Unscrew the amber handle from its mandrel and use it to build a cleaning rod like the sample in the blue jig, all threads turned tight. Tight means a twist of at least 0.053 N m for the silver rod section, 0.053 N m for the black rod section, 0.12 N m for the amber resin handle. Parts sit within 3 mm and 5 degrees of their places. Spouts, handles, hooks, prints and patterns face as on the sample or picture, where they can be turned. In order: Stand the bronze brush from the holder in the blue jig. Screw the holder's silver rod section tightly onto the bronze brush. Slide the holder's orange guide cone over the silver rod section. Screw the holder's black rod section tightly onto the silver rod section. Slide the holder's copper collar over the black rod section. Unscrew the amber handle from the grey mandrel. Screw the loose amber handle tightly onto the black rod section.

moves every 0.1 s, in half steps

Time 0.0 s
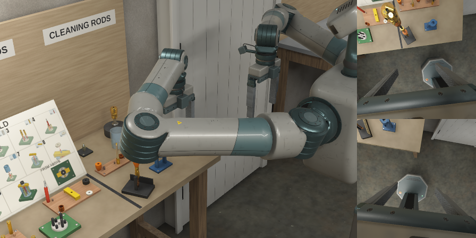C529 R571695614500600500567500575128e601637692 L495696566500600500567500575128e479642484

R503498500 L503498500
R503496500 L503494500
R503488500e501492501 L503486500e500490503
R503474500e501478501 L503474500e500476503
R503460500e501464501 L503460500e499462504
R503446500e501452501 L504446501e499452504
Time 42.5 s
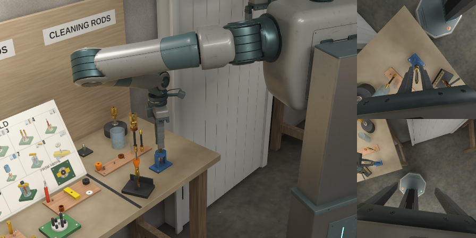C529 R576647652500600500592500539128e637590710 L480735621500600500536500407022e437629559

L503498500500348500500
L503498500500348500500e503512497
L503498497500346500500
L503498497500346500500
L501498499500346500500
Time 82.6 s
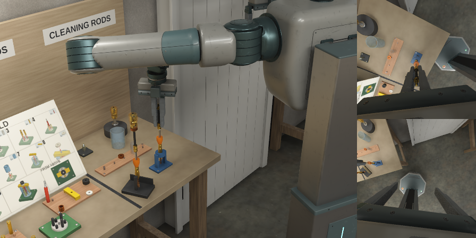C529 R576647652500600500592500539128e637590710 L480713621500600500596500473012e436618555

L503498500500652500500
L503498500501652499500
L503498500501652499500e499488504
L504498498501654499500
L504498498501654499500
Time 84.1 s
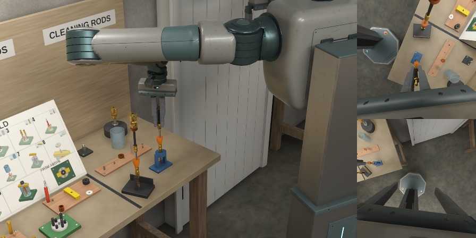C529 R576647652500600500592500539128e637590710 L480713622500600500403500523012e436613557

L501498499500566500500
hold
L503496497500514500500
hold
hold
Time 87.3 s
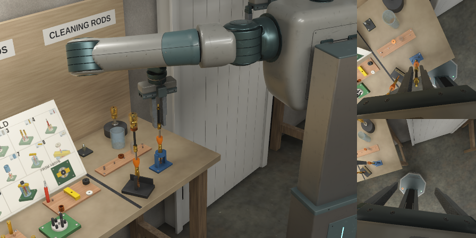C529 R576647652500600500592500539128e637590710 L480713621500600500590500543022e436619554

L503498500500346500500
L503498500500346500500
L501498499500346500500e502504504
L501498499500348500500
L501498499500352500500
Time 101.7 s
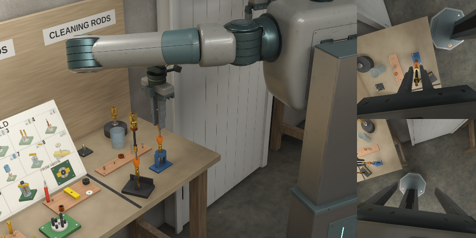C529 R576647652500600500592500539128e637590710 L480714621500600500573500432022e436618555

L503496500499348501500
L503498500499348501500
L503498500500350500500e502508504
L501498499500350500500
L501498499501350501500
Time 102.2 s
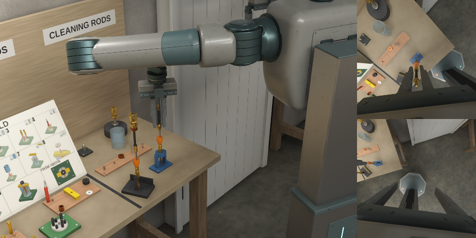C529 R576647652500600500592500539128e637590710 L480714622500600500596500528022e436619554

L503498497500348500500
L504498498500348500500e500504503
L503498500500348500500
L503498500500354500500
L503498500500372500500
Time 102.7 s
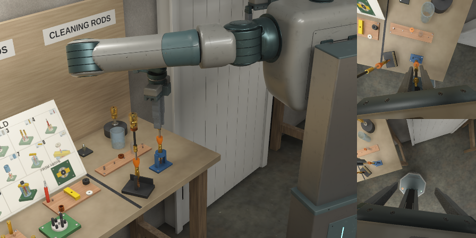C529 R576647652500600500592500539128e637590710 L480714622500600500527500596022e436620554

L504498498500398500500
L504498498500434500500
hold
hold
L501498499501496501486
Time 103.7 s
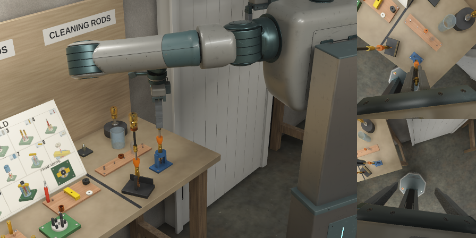C529 R576647652500600500592500539128e637590710 L480714621500600500489500599012e436621553

hold
L503498500500522500500
L501498499501548501500e500492506
L501498499501586501500
L501498499501614501500
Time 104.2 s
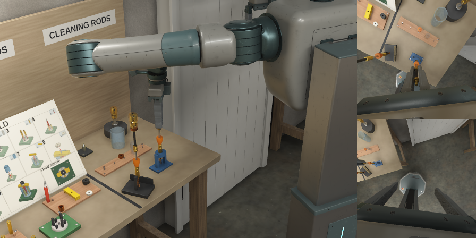C529 R576647652500600500592500539128e637590710 L480714621500600500518500598012e436620554

L503498500500634500500
L503498500500642500500
L503498500500646500500e499492510
L503498500500648500500
L503498500501648501500
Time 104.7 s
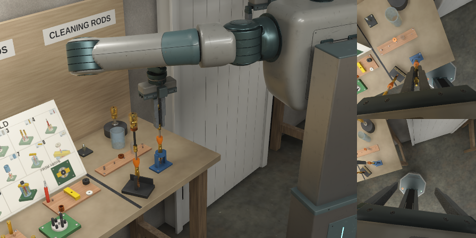C529 R576647652500600500592500539128e637590710 L480714621500600499587500549012e436619554

L503498500501648501500
L503498500501648499500e499490504
L503498500501648499500
L503498500501648499500
L503498500501648499500
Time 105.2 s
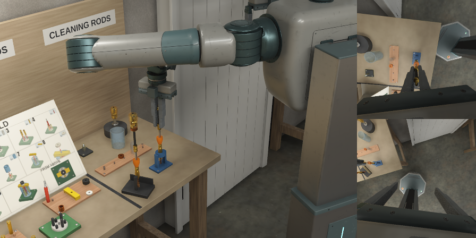C529 R576647652500600500592500539128e637590710 L480714621500600499583500444012e436618555

L503498500501648499500e500492506
L503498500501648499500
L503498500501648499500
L504498498501648499500e499488504
L504498498501648499500
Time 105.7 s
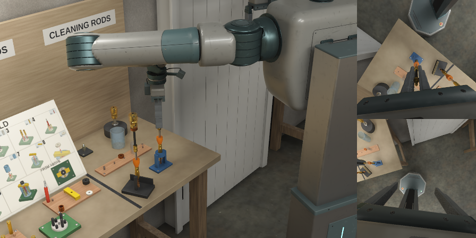C529 R576647652500600500592500539128e637590710 L480714621500600499507499400012e436616556

L504498498501648499500
L504498498500648500500
L504498498500648500500
L504498498500648500500e499490510
L503498500500648500500
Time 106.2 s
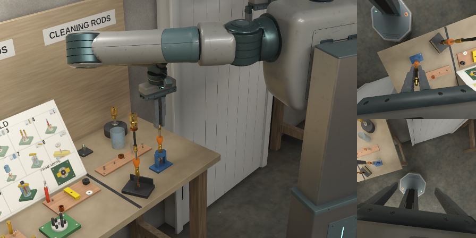C529 R576647652500600500592500539128e637590710 L480714621500600500414500450012e436615556

L503498500500648500500
L503498500500644500500
L503498500500626500500e499490510
L503498500500602500500
L503498497500566500500
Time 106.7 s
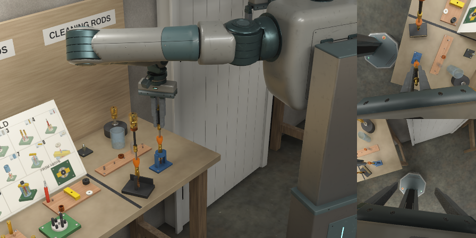C529 R576647652500600500592500539128e637590710 L480714622500600500405500532013e436613557

hold
hold
hold
hold
hold
L503498500500502500514
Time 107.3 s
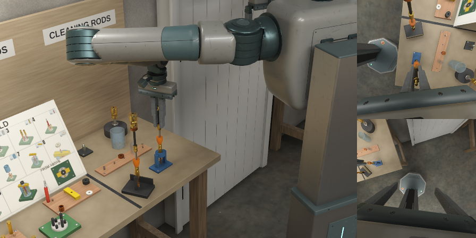C529 R576647652500600500592500539128e637590710 L480714621500600500409500541012e436613557

hold
hold
hold
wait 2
L501484499
L501468499
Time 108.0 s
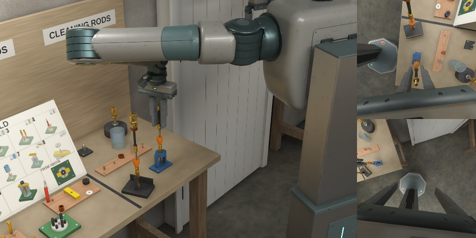C529 R576647652500600500592500539128e637590710 L480714622500600500409500542026e436613557

L504444498
L504422498
L504396498
L501376499
L492372503499496501500e503460476
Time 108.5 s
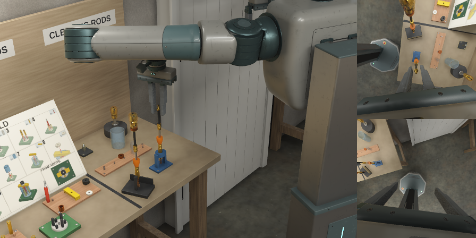C529 R576647652500600500592500539128e637590710 L480698622500600501409500542026e436608552

L476384508499490501506e503462479
L448428518497478500500
L423474527499466499505
L407514534500456500500
L398536537500450500505
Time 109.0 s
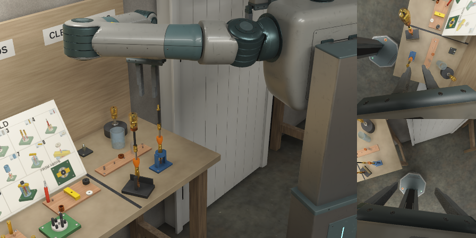C529 R576647652500600500592500539128e637590710 L470685626501600500404501527037e437605548

L398544537500448503500
L400548536500448503500
L405556535500450503500
L411566532501450501500
L423582527501450501500e498512541
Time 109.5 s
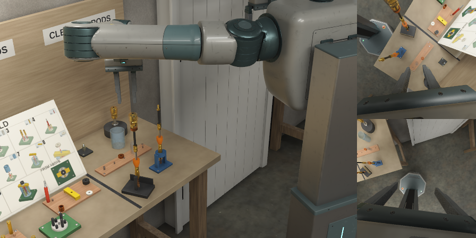C529 R576647652500600500592500539128e637590710 L450696633501600499400501493042e436607552

L440596521501450501500
L461610513500452503500
L479618508500458503500
L493628502
L499634499501486501500
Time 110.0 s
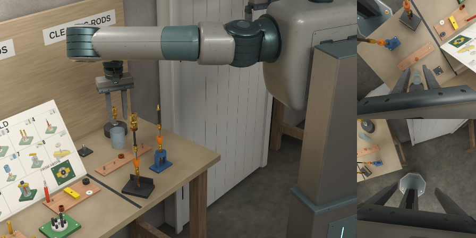C529 R576647652500600500592500539128e637590710 L441718636500600499407500463042e436612560

L501636499e504550555
L501632499e505554551
L504616498e508562542
L503598497e507558534
L503570497
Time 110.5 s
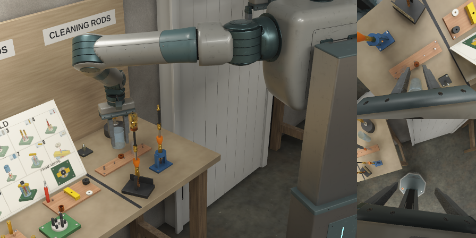C529 R576647652500600500592500539128e637590710 L441741636501600499408500461042e437623569

L504548498
L503528500
L503516500
hold
L503502500
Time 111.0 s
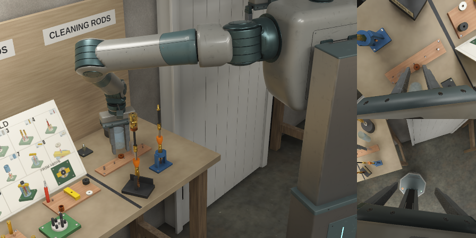C529 R576647652500600500592500539128e637590710 L441750636500600500408500461042e437627571

hold
hold
hold
L501504499500500500494
L501512499
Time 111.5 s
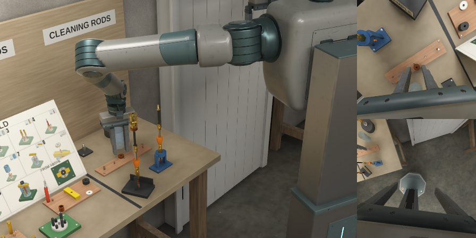C529 R576647652500600500592500539128e637590710 L441751636500600500408500461036e438627572

L501520499
L503524497
L501522499
L501516499
L501510499
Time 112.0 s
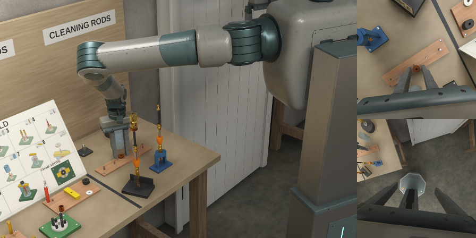C529 R576647652500600500592500539128e637590710 L441755636501600500408500461036e438630573

hold
hold
L503498500501500501464
hold
hold
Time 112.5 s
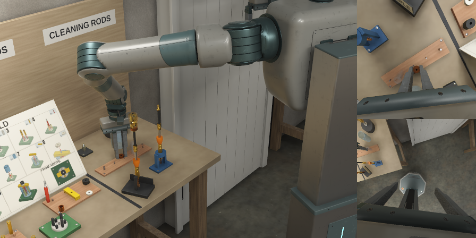C529 R576647652500600500592500539128e637590710 L441756636500600500408500461021e438630573

hold
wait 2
L504482498
L504466498
L503440500
L501418499e493462478
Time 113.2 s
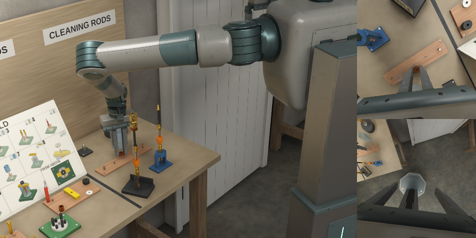C529 R576647652500600500592500539128e637590710 L441752636500600500408500461021e438628571

L501392499500502500500e491448468
L503370497499506499500
L504356498499514499500
L506348497497522500500
L513348495499528501500
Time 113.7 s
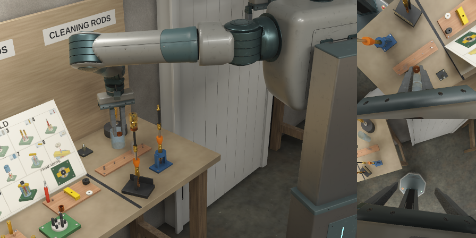C529 R576647652500600500592500539128e637590710 L441728636500600500406500466021e436617562

L524350492500530500500
L546360482500532500500e502460456
L568372473499532499500
L595390465497532500500
L611408458497532500500
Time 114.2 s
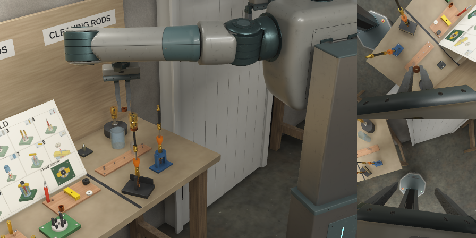C529 R576647652500600500592500539128e637590710 L450701633500600501401500487021e436610552

L621420454499532499500
L624428453499530499500
L617438455499528499500
L607452460499524499500
L585476469499518499500
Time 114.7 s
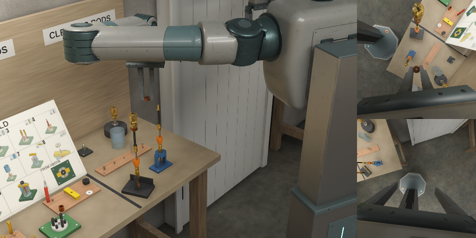C529 R576647652500600500592500539128e637590710 L473687624499600500400499507021e437607548

L563496476e499494516
L538508486e499494513
L521512492
hold
hold
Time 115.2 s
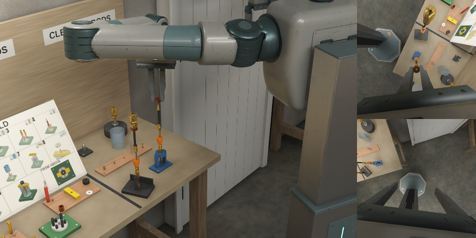C529 R576647652500600500592500539128e637590710 L480688621500600500401500512021e436607550

L504500498
hold
hold
L503506500
L501514499
L503516497
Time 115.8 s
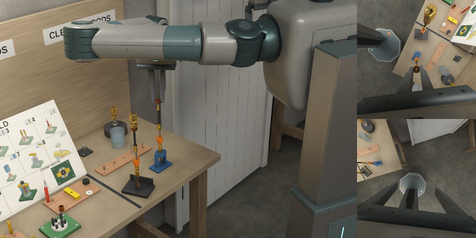C529 R576647652500600500592500539128e637590710 L480689621500600500401500512021e436607551

L503514497
L501512499
L503512500
L503516500
L504518498
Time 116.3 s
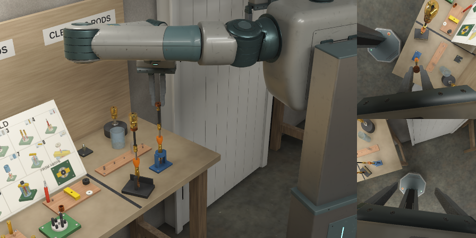C529 R576647652500600500592500539128e637590710 L480692621500600500401500512021e436608551

L503518497
L501514499
hold
hold
hold
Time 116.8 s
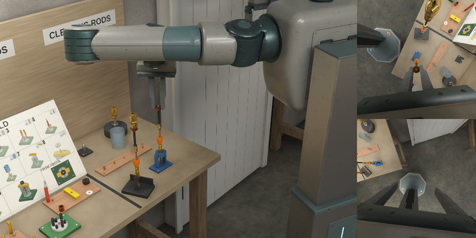C529 R576647652500600500592500539128e637590710 L480695621500600500401500512021e436609551

hold
L504498498500500500514
hold
hold
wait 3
L503484500
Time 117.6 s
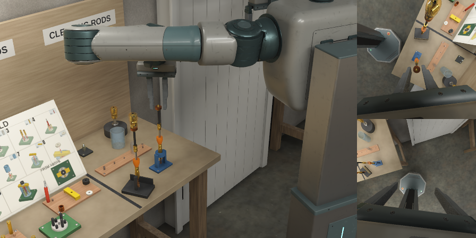C529 R576647652500600500592500539128e637590710 L480695621500600500401500512035e436609551

L503466500
L503440500
L500424503500498500503
L487428520500486500500
L472446539500472500503
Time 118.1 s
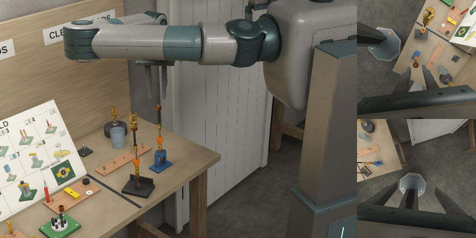C529 R576647652500600500592500539128e637590710 L479684623500600500400500508040e437606550

L460472553500460500500e500478535
L456490557500452500500
L456502557500448500500
L457508559501448501503
L459510557501446501500
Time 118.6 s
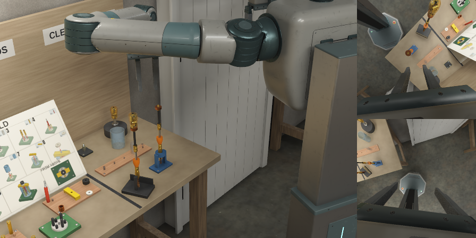C529 R576647652500600500592500539128e637590710 L470683634501600500403501475043e436604556

L459510557500448503500
L456510557500446503500
L457512559501446501503
L456512557501446501500
L456510557501446501500
